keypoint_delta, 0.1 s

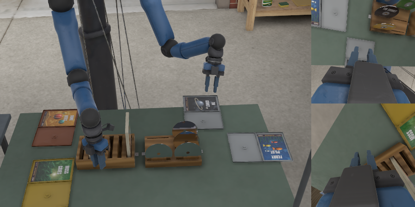R -254 1170 1072, 6 99 -14, -86 12 50, 24. L 235 1095 1463, -12 90 -42, -99 -11 4, 29. Base. Camera 1303, -1 63 78, 100 2 0

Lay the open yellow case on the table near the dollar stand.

R458511494490501500498499512 L500500500 B500500500
